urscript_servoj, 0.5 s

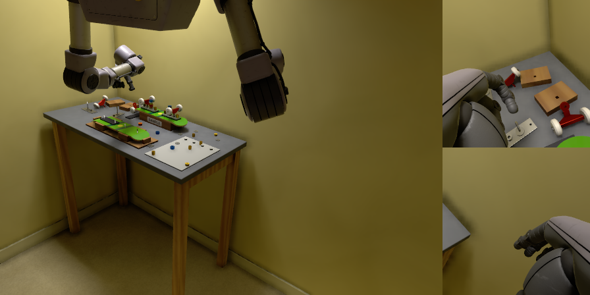R joints -36 30 139 9 -65 24, 306 -329 1006, 0 0 -100, 100 0 0, 96, tips 15 -12 123, 26 105 124, 5 106 125, -16 106 122, -40 102 103. L joints -5 8 100 -23 -72 89, 451 394 933, 32 -13 -94, -23 -97 5, 29, tips 16 -16 109, 24 -77 110, 5 -43 74, -11 -40 66, -27 -38 59. Torso joints 764. Base. Camera -774 -517 1348, 86 28 -43, 34 -94 8
servoj([-0.6227, 0.5158, 2.4288, 0.1624, -1.1277, 0.4258]) # right
rq_move(0) # right
set_thumb([0.015, -0.012, 0.123]) # right
set_index([0.026, 0.105, 0.124]) # right
set_middle([0.005, 0.106, 0.125]) # right
set_ring([-0.016, 0.106, 0.122]) # right
set_little([-0.040, 0.102, 0.103]) # right
servoj([-0.0846, 0.1365, 1.7533, -0.4076, -1.2572, 1.5514]) # left
rq_move(179) # left
set_thumb([0.016, -0.016, 0.109]) # left
set_index([0.024, -0.077, 0.110]) # left
set_middle([0.005, -0.043, 0.074]) # left
set_ring([-0.011, -0.040, 0.066]) # left
set_little([-0.027, -0.038, 0.059]) # left
set_torso([0.764])
set_base([0.000, 0.000, 0.0000])

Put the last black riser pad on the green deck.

servoj([-0.6220, 0.5159, 2.4288, 0.1636, -1.1287, 0.4256]) # right
servoj([-0.0124, 0.0992, 1.3894, -0.5428, -1.0394, 1.8175]) # left
set_thumb([0.015, -0.017, 0.109]) # left
set_index([0.023, -0.076, 0.110]) # left
set_ring([-0.011, -0.040, 0.065]) # left
